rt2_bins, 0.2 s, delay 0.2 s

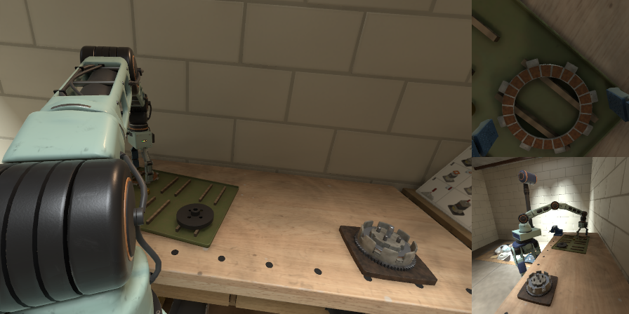R 422 554 910, -1 0 -100, 22 98 0, 138. Base. Camera -5 -192 1320, 76 53 -36, 60 -80 8

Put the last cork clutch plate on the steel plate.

0 128 128 127 128 128 128 1 128 128 128
